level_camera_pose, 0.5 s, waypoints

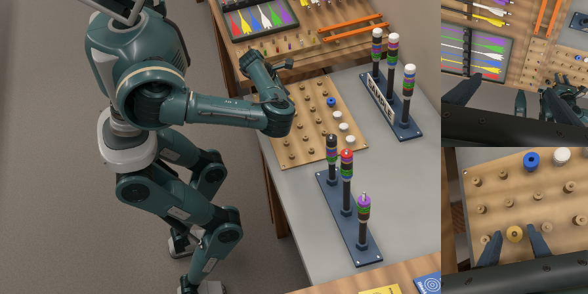R 23 1235 1366, 46 88 11, 20 2 -98, 44. L 27 873 1671, 0 100 0, 21 0 -98, 110. Base. Camera 2049, -11 72 69, 99 16 0
R506809592546588511520502402044 L507718668500600500521500402110 B500500500

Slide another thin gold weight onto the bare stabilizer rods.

R506809591546588511520502402017
